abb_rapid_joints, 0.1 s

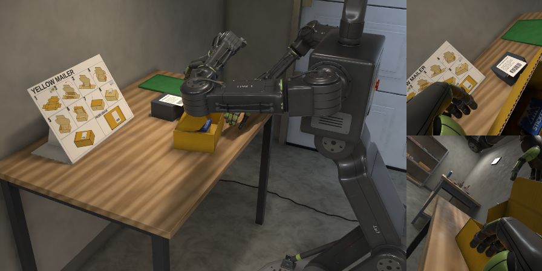R joints 79 58 -130 87 22 48 38, 415 -194 852, 13 58 -80, 18 78 60, 50, tips 15 14 124, 21 79 125, 4 79 125, -13 80 121, -27 82 109. L joints 82 16 -76 105 44 -87 68, 503 -47 1059, 11 -4 -99, -96 26 -12, 61, tips 16 -9 124, 21 -85 125, 4 -85 125, -13 -86 122, -27 -88 109. Torso joints 459. Base. Camera -127 1270 1655, 37 -79 -48, -90 -43 1
T_ROB_R: MoveAbsJ [79.2,58.3,-129.9,87.5,21.8,47.9,37.6], vmax, fine, tool0;
T_ROB_R: g_MoveTo 49.9;
T_ROB_R: Set_thumb [14.8,14.1,124.0];
T_ROB_R: Set_index [20.7,79.0,125.3];
T_ROB_R: Set_middle [4.2,79.1,125.4];
T_ROB_R: Set_ring [-12.6,79.5,121.5];
T_ROB_R: Set_little [-27.2,82.3,109.4];
T_ROB_L: MoveAbsJ [81.7,16.2,-76.3,104.8,43.9,-86.7,68.2], vmax, fine, tool0;
T_ROB_L: g_MoveTo 61.0;
T_ROB_L: Set_thumb [15.7,-9.0,124.4];
T_ROB_L: Set_index [20.6,-85.1,125.3];
T_ROB_L: Set_middle [3.7,-84.8,125.1];
T_ROB_L: Set_ring [-12.7,-86.1,122.0];
T_ROB_L: Set_little [-27.2,-87.5,109.3];
Set_torso [458.9];
Set_base [0.0,0.0,0.0];

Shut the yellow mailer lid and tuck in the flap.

T_ROB_R: Set_thumb [30.3,23.1,124.0];
T_ROB_R: Set_index [21.2,88.5,124.8];
T_ROB_R: Set_middle [4.2,84.6,126.5];
T_ROB_R: Set_ring [-12.6,81.6,122.0];
T_ROB_R: Set_little [-27.2,81.7,109.4];
T_ROB_L: g_MoveTo 62.0;
T_ROB_L: Set_thumb [14.8,-8.0,124.4];
T_ROB_L: Set_index [20.6,-85.2,125.3];
T_ROB_L: Set_middle [3.7,-85.0,125.2];
T_ROB_L: Set_ring [-12.7,-86.2,122.0];
T_ROB_L: Set_little [-27.8,-87.1,109.3];
Set_base [0.0,-0.1,0.0];
